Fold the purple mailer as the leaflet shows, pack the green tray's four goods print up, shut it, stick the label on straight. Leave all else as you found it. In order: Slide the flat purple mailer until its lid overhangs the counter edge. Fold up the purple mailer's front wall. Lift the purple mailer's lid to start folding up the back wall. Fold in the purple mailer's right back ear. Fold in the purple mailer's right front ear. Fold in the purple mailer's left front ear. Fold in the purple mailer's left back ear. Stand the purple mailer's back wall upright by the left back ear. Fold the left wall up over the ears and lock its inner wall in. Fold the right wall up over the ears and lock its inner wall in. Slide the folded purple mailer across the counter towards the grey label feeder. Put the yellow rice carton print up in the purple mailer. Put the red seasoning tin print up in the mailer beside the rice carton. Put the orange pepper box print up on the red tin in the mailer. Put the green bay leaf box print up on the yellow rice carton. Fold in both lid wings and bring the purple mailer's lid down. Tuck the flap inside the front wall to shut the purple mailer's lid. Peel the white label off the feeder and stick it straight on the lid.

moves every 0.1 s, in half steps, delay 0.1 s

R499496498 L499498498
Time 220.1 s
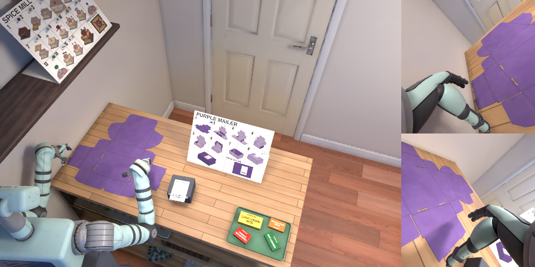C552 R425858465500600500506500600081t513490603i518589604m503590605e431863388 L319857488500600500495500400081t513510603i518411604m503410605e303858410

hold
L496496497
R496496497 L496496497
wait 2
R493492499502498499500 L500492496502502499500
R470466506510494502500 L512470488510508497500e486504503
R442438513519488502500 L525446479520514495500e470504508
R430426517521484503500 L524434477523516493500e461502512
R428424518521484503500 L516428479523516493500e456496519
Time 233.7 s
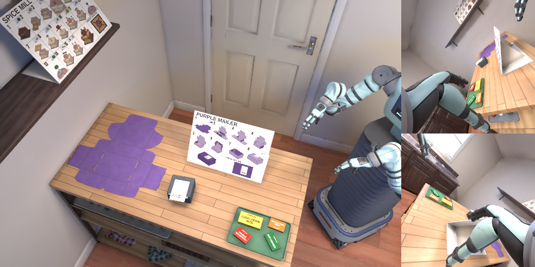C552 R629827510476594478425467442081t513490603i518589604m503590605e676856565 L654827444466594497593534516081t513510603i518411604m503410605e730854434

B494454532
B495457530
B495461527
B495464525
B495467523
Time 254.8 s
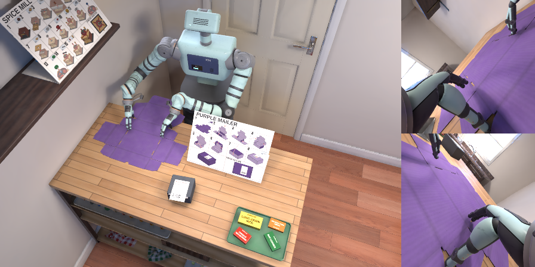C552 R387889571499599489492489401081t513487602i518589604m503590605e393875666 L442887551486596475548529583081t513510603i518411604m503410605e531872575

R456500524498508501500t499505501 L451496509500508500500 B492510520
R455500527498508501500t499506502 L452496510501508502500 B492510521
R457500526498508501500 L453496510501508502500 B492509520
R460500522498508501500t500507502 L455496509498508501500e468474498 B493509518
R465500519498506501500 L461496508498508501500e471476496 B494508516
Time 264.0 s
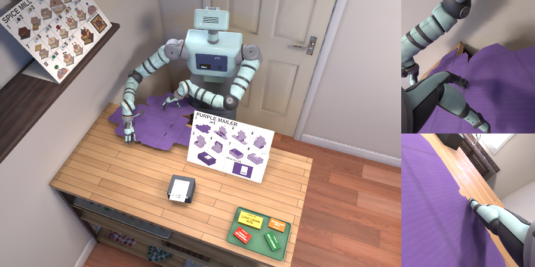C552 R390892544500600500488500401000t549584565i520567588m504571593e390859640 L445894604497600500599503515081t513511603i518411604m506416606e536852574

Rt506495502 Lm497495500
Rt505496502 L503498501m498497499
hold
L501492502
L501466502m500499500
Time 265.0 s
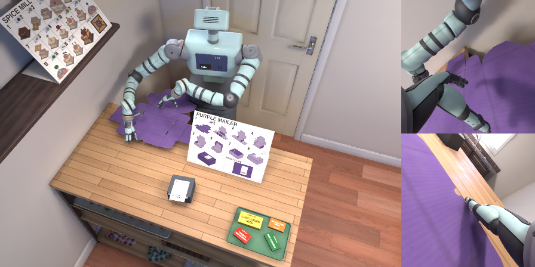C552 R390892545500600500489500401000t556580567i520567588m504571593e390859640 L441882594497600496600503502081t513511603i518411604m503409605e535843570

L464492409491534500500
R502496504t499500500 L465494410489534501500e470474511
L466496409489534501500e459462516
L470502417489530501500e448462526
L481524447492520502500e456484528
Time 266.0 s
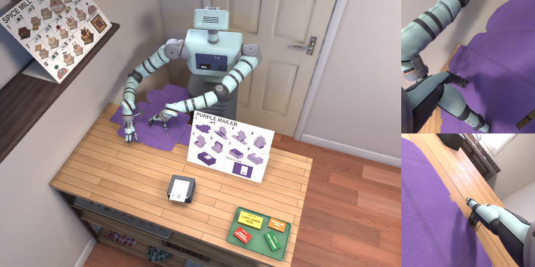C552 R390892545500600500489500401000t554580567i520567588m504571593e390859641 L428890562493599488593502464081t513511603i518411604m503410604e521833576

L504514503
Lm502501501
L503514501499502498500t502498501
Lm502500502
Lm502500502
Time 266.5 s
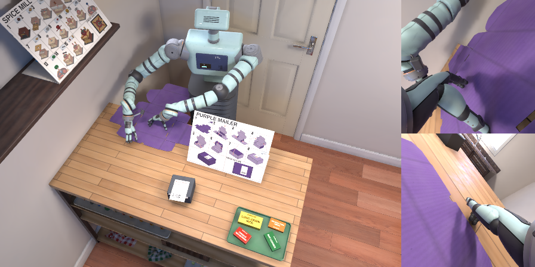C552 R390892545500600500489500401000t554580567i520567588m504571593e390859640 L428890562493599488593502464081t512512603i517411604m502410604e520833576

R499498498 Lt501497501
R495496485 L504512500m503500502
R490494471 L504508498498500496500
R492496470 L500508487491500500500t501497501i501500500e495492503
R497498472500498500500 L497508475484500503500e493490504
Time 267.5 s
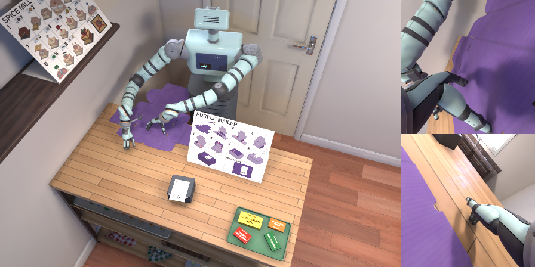C552 R388892533500600500490500401000t554580567i520567588m504571593e393858629 L426890554488595472594502465081t514512603i518410604m506408605e520831576

Lm498504500
L504506498t498494501m498504500
Li500502501
hold
Lt500494501i500503501m500499500
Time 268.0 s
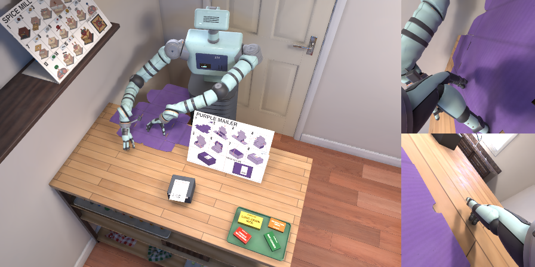C552 R388892532500600500490500400000t554580567i520567588m504571593e394858627 L426890553487595470594502465081t511511603i518409604m503413605e520831576

R498498501 Lt500493501m500498500
Li500504501m500497500
Lt502493502
R500498500 Li500505502m500499500
Lt503495501
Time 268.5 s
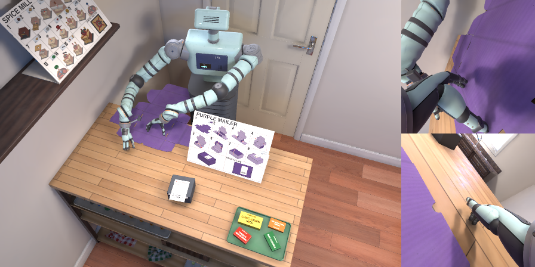C552 R388892532500600500490500400000t554580567i520567588m504571593e394858627 L426890553487595470594501465081t511509603i518409603m503410605e520831576

L504506500500500500500t503495501i500506502
Lt503496500
L503506501
Lt504497500
Li499507502
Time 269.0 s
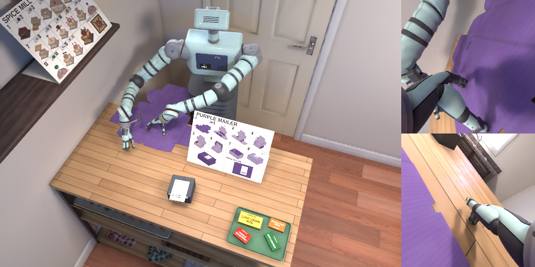C552 R388892532500600500490500400000t554580567i520567588m504571593e394858627 L426890552488595470594501465081t511509603i518409603m503410605e520830576

R503484505
R503452516498498501500 Lt505497501
R509442536 Li500507502
R514462564497496499500 Li500508502
R517482585497494499500 Lt506497501
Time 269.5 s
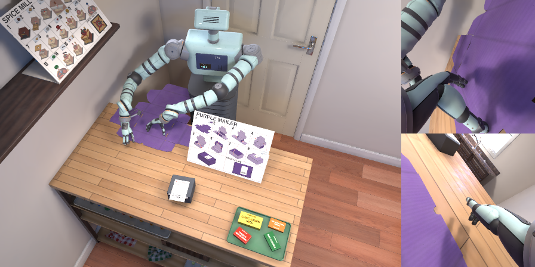C552 R389884538500600499491499400000t554580567i520567588m504571593e390855632 L426890552487595470594502465081t511510602i517410604m503410605e520831576

R520490595497492499500e483500591
R522494594497492499500 Li501509502
R522496594497492499500 Li501510503
R522496594497492499500 Lt507496501i501512503
R522494594499494498500e507494595 Li501514504
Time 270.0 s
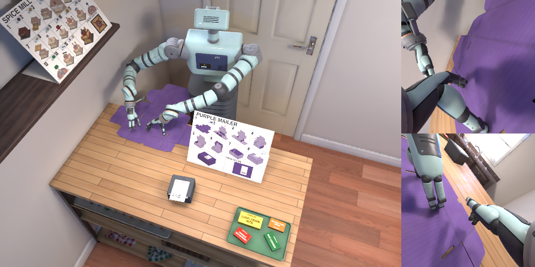C552 R393882561500600495498495400000t554580567i520567588m504571593e386854658 L426890553487594470594502465081t511510602i517411604m503410605e520831576

R520494595499494498500e516498595 Lt507497501
R519496593497492499500e523496596 Li501515503
R521496592497492499500e532496596 Lt507497501i501514503
R522494594497492499500e542496598
R520494595498494501500e550494598
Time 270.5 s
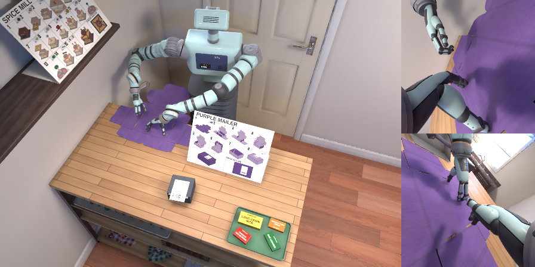C552 R399881587501600492505492400000t554580567i520567588m504571593e391853685 L425890553486594470594502465081t513510602i517413605m503410605e520831576

R519494593498494501500e560494595
R517496574499494498500
R510498538 Lt507497500
R503498510
hold
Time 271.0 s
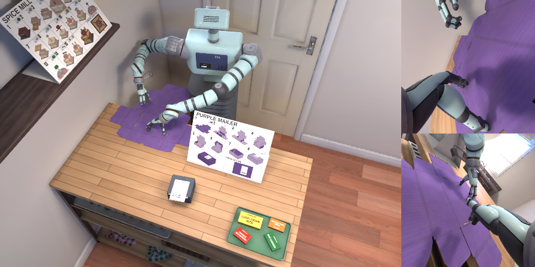C552 R403880607501599489510489401000t554580567i520567588m504571593e404851705 L426890553486594470594502465081t513509603i517415605m503410605e520831576

Li502511502
hold
Rt503496502i500502503
Rt510478515i499507512m500503504 Lt505498501
Rt503451530i498515516m500509508 Li502511502
Rt477429535i498518512m499514510 Lt504498501
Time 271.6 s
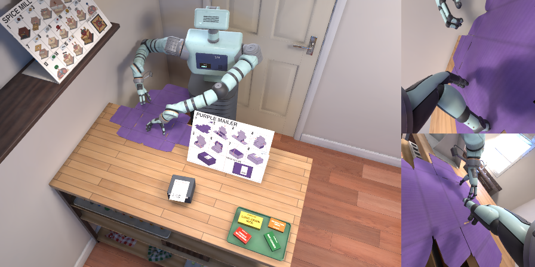C552 R403880607501599490510490401000t558575570i520570592m504572594e404851706 L426890553487594470594502465081t514509602i517415605m503410605e520831576

Rt451430523i499511505m499512507
hold
Rt472474499i500502500m500505502
Rm500503501 Lt503497500
Rt496496499
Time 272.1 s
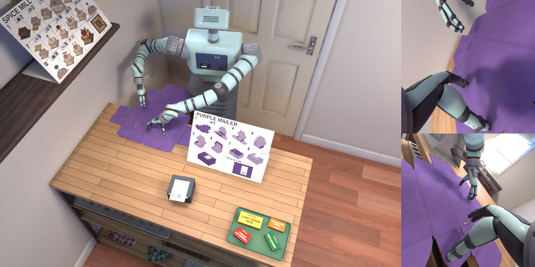C552 R403880607501599490510490401081t517494605i518588604m503588605e403851706 L425890553487594470594502465081t514509603i517416605m503410605e520831576

Li503511502
R502514499t499499500
R500540500
R500546500 Lt502498500
R502536499
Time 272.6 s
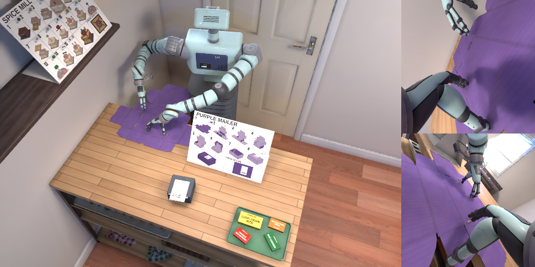C552 R403884607502599490510490401081t513490603i518589604m503589605e405854706 L426889553487594470594502465081t514509603i518416605m503410605e520831576

R502522495 L504506500
R501508488 L504500500
R499498485 L504498500t501498501
R496496482e491510482 Lt499500501
R495496480 Lt497503501
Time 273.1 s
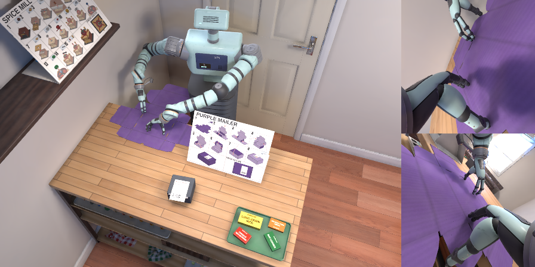C552 R402890604502599490510490401081t513488603i518589604m503589605e406857704 L426889552486595470594503465080t516507603i519419606m503410605e520830576

R493496481t499502501 Li500506501
R495496485 Lt498502500
Rt499503501 Lt499501500i500504501
Rt499503501 Li500503500
R501498502
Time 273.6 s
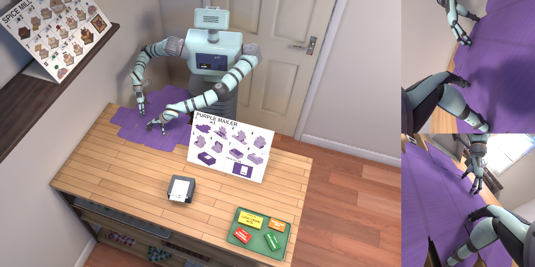C552 R401890600502599490510490401081t513489603i518589604m503589605e404859699 L426889552486595470594503465081t513510603i518422607m503410605e521830576

Li500502500
R504494507496500502500 Li500504501
R509488518491498500500
R511490526488496499500
R510494529488496499500t500499500 Li500501500
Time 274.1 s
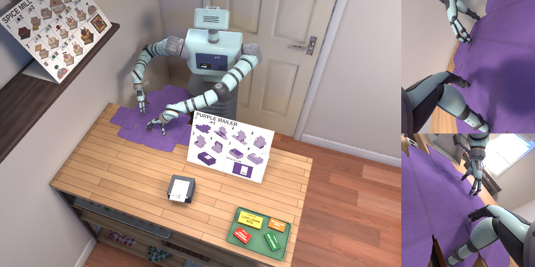C552 R402889603501599486511486402081t512491604i518589604m503589605e406859702 L426889552486595470594503465081t513511603i518421607m503410605e521830576

R509502522493498499500 Li500500499
R504512509
R503512496 L502498504i500499500
R501502488 L502492504
R499498485 L504490503i500500501
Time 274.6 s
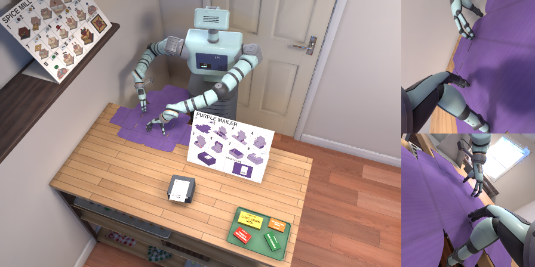C552 R403891605502598481512481402081t512490603i518589604m503589605e412860707 L426889552487595470594502465081t513511603i518420606m503410605e520830576

R497496484 L504492503i500495499
R494496483t500501500 Li500492498
R492496479e488514477 Li500492498
R494496483t497507503e493512481
R498496487t493510504e494504492 L502498499
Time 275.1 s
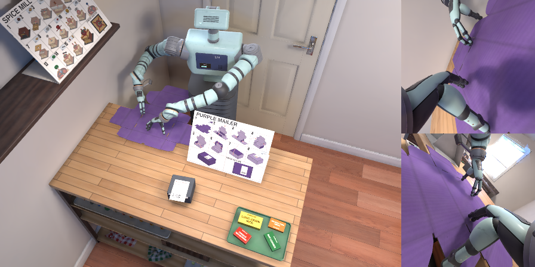C552 R401891601502598482511481402081t517483601i518589604m503589605e409862702 L426888553487594470594501465081t513511603i518412605m503410605e521829575

Rt495508503
Rt497507502
hold
hold
hold
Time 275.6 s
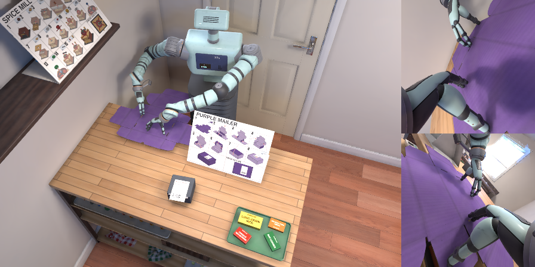C552 R401891600502598482512482402081t511491604i518589604m503589605e408862701 L426888552487595470594501465081t512511603i518411604m503410605e521829575

Rt500503501 L504496503
Rt500502501
L502496504
hold
Rt501501500
R498492501 Li501499500
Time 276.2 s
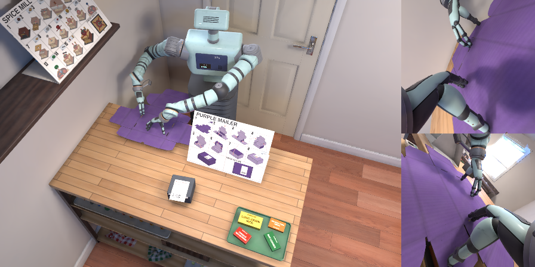C552 R401891600502598482512482402081t511491604i518589604m503589605e408862701 L426888553487595470594501465081t512511603i517411604m503410605e521829575

R488470499500504500500
R473456495504512500500t501500500
R448470490509522500500t501498500
R425488484511530499500t500497500 Li499500500
R416496483513534500500e464486462
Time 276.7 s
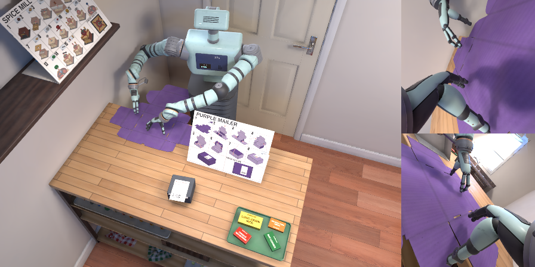C552 R391885598501599486500486401081t513491604i518589604m503589605e402857699 L426888553487595470594501465081t512511603i518410604m503410605e521829575

R423500484513532500500e468490462
R451508491507520501500
R479516499504510503500
R496518502
R501516502
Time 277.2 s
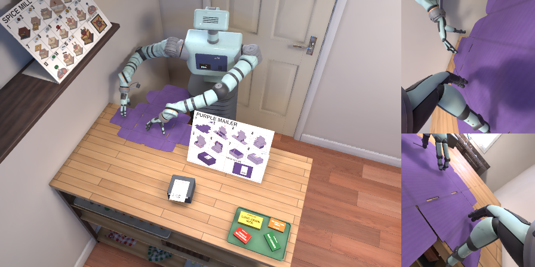C552 R377888595499600495480495402081t513489603i518589604m503589605e396855692 L426888553487595470594501465081t512511603i517410604m503410605e521829575

R503508501
R503500501
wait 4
R504496503
R504494503
hold
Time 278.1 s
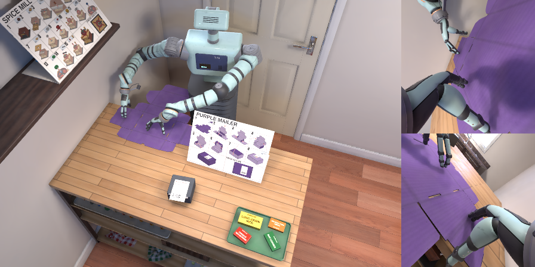C552 R377890595499600495480494402081t513489603i518589604m503589605e397857691 L426888553487595470594501465081t512511603i517410604m503410605e521829575

hold
L505492502500498500500
L514474502503490501500
L527456505504480503500
R504496503 L546468506507466505500
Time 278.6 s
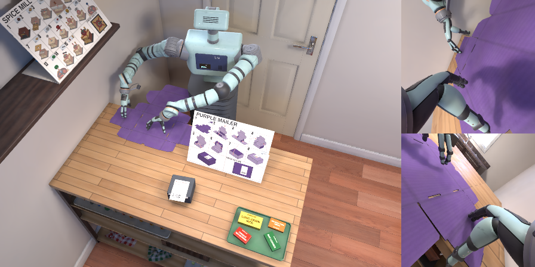C552 R377890595499600495480494402081t513489603i518589604m503589605e397856692 L427886553488595470595502468081t512511603i517410604m503410605e523827573

L560490508512454505500e536418473
L567500509516448505500
L567500509516446505500
L565500510514444506500
L563498507512444507500
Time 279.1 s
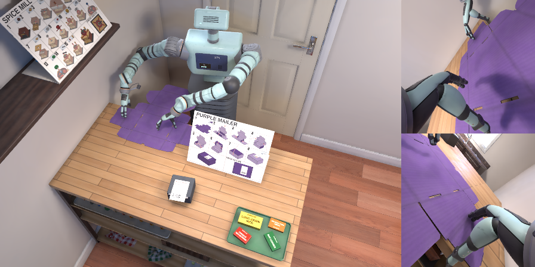C552 R377890596499600494480494402081t513489603i518589604m503589605e397856692 L444883555495597477598509516081t512511603i517410604m503410605e534809564

L563498507512446507500
L566500507514446506500
L566500507514446506500
L563500507513446505500e525500492
L563500507513446505500e520496495
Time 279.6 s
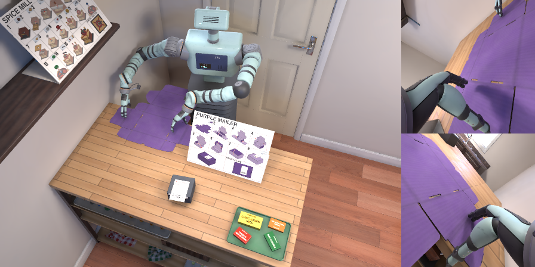C552 R377890595499600495480494402081t513489603i518589604m503589605e397856692 L460883556497599487580510559081t512511603i517410604m503410605e547812559

L562502507512448505500e518498496
L543512506508464503500
L521522503504482500500
L508526503
L503522501
